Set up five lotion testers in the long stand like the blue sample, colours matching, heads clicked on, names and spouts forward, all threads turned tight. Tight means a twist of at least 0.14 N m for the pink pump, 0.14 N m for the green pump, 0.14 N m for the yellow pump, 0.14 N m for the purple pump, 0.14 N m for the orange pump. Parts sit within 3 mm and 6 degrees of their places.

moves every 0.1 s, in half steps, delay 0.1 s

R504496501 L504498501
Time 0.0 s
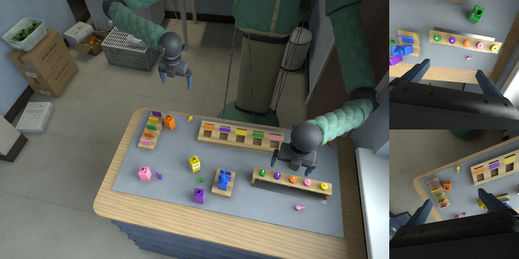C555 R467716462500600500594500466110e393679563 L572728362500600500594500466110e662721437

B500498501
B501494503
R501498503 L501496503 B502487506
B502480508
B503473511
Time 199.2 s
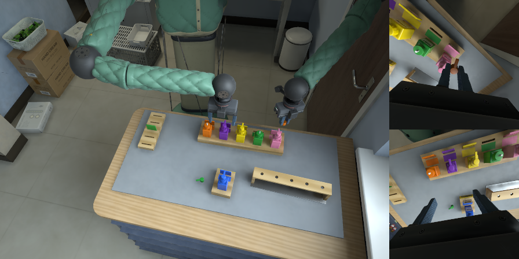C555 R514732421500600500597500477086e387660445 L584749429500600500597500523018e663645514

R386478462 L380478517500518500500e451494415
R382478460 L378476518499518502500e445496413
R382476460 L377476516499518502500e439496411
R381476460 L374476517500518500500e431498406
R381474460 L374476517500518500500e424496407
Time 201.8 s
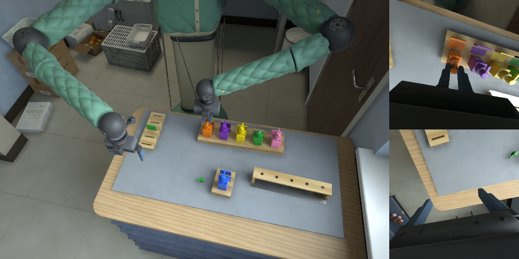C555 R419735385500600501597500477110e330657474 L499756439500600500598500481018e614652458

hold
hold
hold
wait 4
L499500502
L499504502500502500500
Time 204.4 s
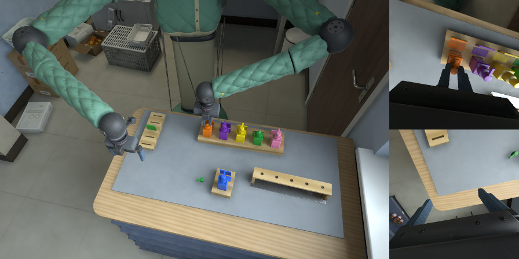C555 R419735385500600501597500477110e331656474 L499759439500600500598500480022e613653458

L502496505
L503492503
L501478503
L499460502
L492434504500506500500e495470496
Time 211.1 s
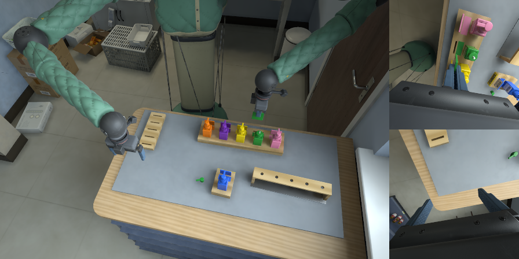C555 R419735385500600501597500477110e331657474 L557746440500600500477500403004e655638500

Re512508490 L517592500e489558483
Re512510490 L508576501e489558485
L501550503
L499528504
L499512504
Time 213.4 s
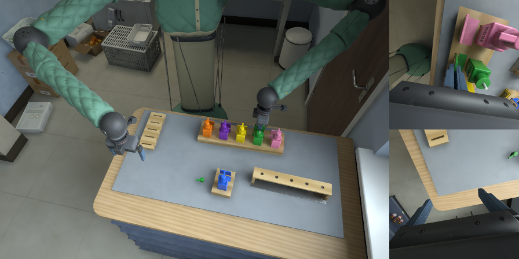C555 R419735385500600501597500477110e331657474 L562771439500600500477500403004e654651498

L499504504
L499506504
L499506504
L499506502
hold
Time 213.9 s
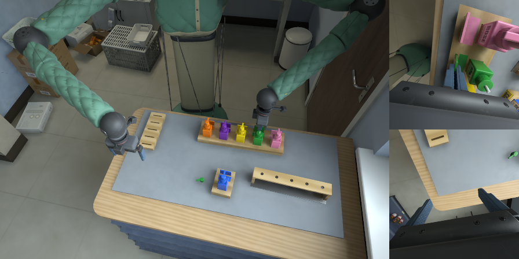C555 R419735385500600501597500477110e331657474 L562772439500600500477500403004e654652497

hold
L497496503
hold
hold
hold
L499506502
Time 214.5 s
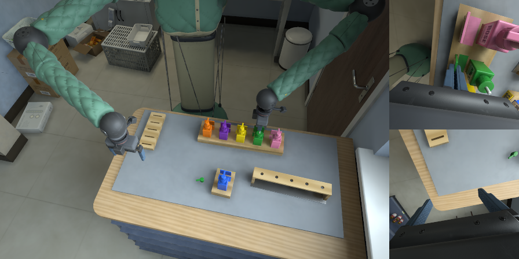C555 R419735385500600501597500477110e331657474 L562773439500600500477500403004e653652497

L499514502
L497514503
L497510503500500500512
hold
L499500502
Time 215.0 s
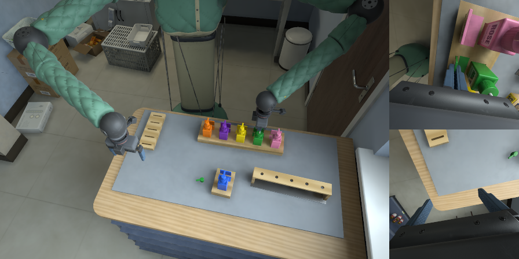C555 R419735385500600501597500477110e331657474 L562777439500600500477500403010e653654496

hold
L499494504
L499478504
L497458501e500480496
L496424500e502468501
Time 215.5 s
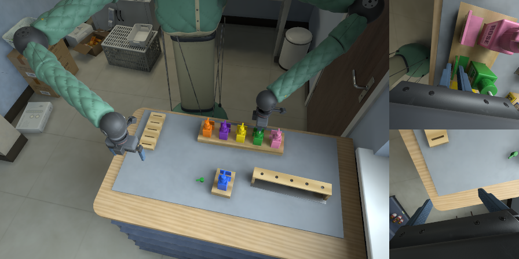C555 R419735385500600501597500477110e331657474 L562774439500600500477500403016e653653497

L491398496e506462507
L481386489500498500500e501464498
L468390477500494500500e486464480
L448410461500492500500e467468451
L434442448500490500520
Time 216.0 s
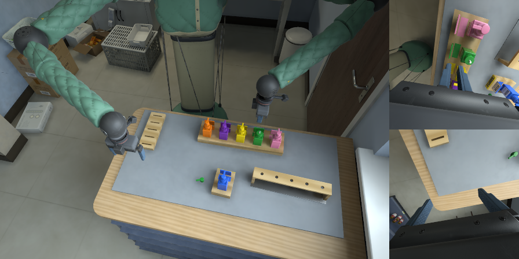C555 R419735385500600501597500477110e331657474 L557748435500600500479500402016e655643499

L416476432501488498500
L407504424501486498500
L399520422500484500500e402512391
L402524425497484501500e399520400
L400524424497484501500e393524404
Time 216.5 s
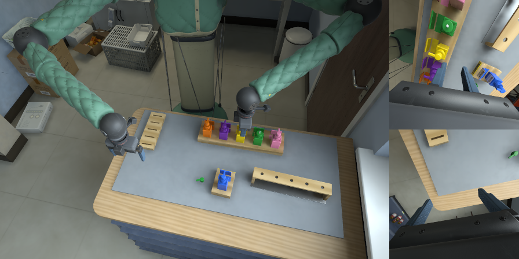C555 R419735385500600501597500477110e331657474 L537746418500600501490501400036e637641477

L402524425498484499500e389528409
Re515508489 L401524422498484499500e386532417
L402526420499486502500e386538427
L404534421499486502500e380544432
L408542425498484499500e379548440
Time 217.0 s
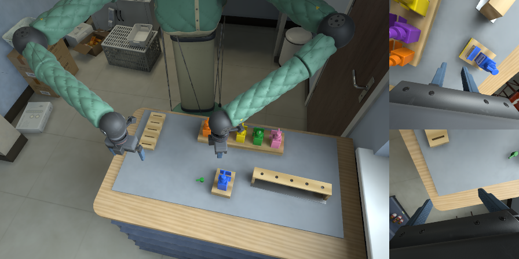C555 R419735385500600501597500477110e331657474 L508754394500600501506501400036e610647456

L421562436498486499500e386564451
L439570447497490501500e402566465
L464580470497494501500e423570478
L484574485e443564487
L500554496e465552496
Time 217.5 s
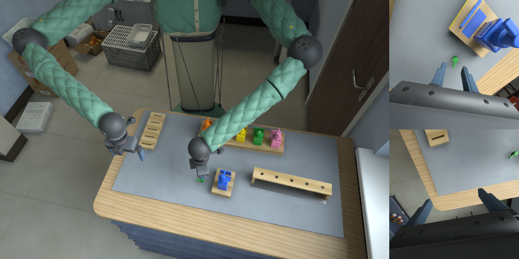C555 R419735385500600501597500477110e331657474 L490772380500600500516500401036e586659445

L504534501e474536496
L503518503
hold
hold
hold
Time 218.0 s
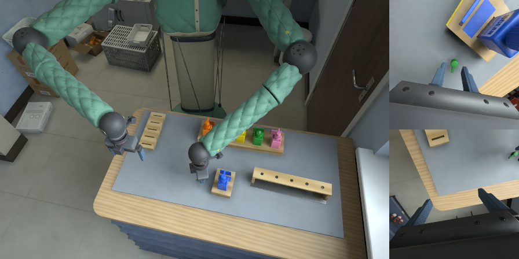C555 R419735385500600501597500477110e330657474 L490779379500600500515500401036e583665445

hold
hold
L506496502
L507496503
hold
hold
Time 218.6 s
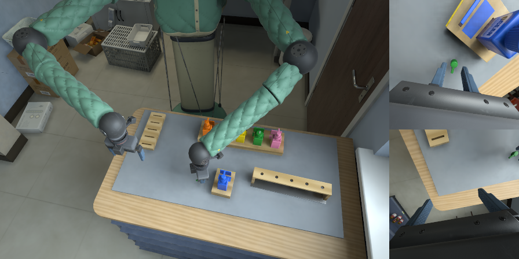C555 R419735385500600501597500477110e330657474 L491779379500600500515500401036e583665445

hold
L501510503
L501522503
L501528503
L502524501500498500500
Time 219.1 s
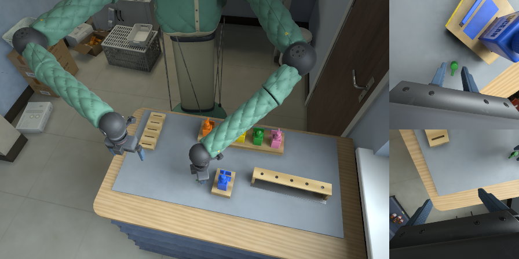C555 R419735385500600501597500477110e330657474 L491783380500600500515500401036e583666445

L501520503
L501512503500500500473
hold
hold
hold
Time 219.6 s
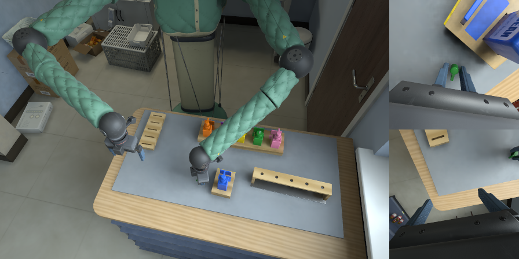C555 R419735385500600501597500477110e330657474 L490787379500600500516500401027e581670445

hold
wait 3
L503480503
L507458505500504500500e497486497
L518434513500514500500e515468499
Re516500487 L533422525500526500500e538460508
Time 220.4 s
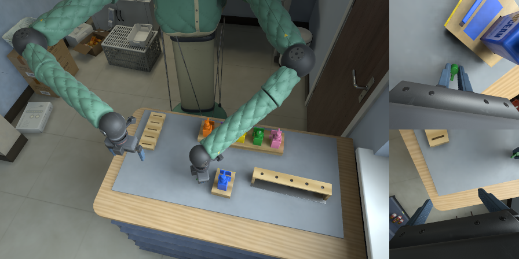C555 R419735385500600501597500477110e330657474 L491783379500600500515500401018e583667445

L560418540500546500500e565460520
L580422554500564500500e582458531
L594436563502574501500e587458537
L599442567502580501500
L599446567503582499500
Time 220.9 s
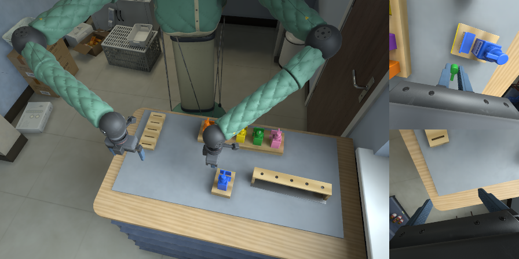C555 R419735385500600501597500477110e331656474 L507764390500600499470499405018e604652452

L598444564501580498500e585466553
L599446567501580498500e586468562
L599444567500580500500e584472568
L597448566502580501500e577476569
L597450566503578499500e573478572
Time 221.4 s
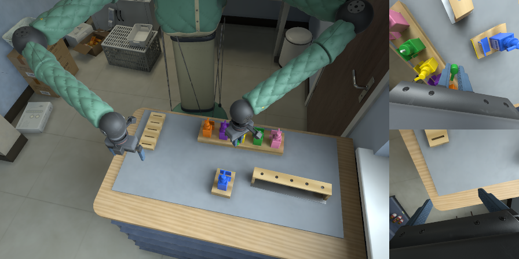C555 R419735385500600501597500477110e331656474 L533750408500600499413499450018e631642471

L588458561501572498500e567486572
L578472553500566500500e553490563
L562506545503554499500
L546526532501540498500
L528552521500526500500
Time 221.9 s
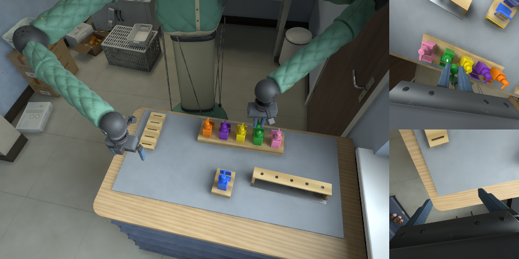C555 R419735385500600500597500477110e331656474 L555742422500600500401500511018e649637491

L515560512500514500500
L506552507500506500500
L499530504
L497512503
hold
